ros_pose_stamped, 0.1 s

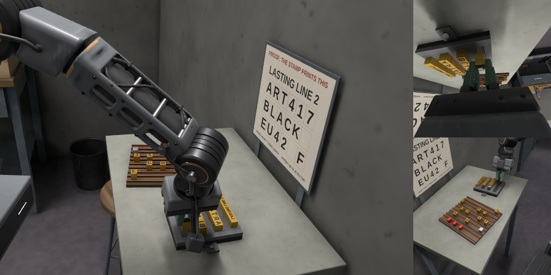R 541 11 920, -9 38 -92, -97 -24 0, 15. Camera 512 -533 1369, 9 89 -45, 99 -6 8
pose: {position: {x: 0.5406, y: 0.0112, z: 0.9204}, orientation: {x: -0.771, y: 0.605, z: 0.156, w: 0.125}}
gripper: {position: 0.0148}

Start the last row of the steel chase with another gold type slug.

pose: {position: {x: 0.5408, y: 0.0098, z: 0.9083}, orientation: {x: -0.771, y: 0.605, z: 0.155, w: 0.126}}
gripper: {position: 0.0000}
